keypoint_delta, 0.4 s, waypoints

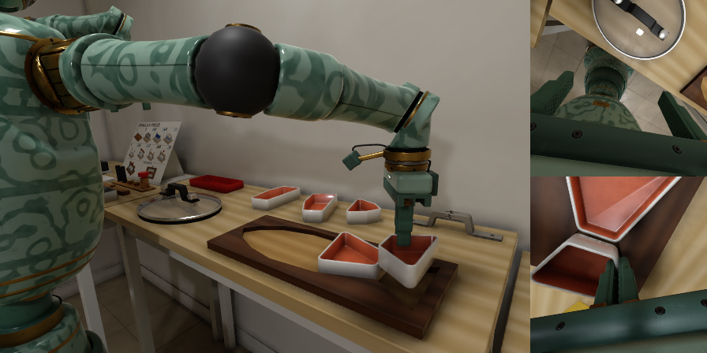R 219 233 484, -1 100 0, 18 0 98, 4. L -376 -22 875, 0 100 0, 92 0 -39, 110. Base. Camera 309, -2 23 97, 100 7 0

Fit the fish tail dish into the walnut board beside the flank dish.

R500521500502501504500501495 L500500500 B500500500
